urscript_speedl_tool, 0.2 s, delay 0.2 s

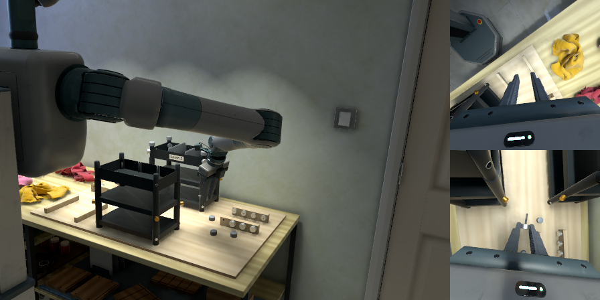R -45 580 1438, -17 94 28, 62 -12 78, 23. L -692 498 1545, 0 100 0, -63 0 77, 32. Base. Camera 1511, 1 26 97, 100 -5 0

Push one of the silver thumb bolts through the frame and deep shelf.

speedl(in_tool([0.079, 0.004, -0.067, 0.13, 0.26, -1.05]), a=5) # right
rq_move(254) # right
speedl(in_tool([0.000, 0.000, 0.000, 0.00, 0.00, 0.00]), a=5) # left
rq_move(191) # left
set_base([0.000, 0.000, 0.00])
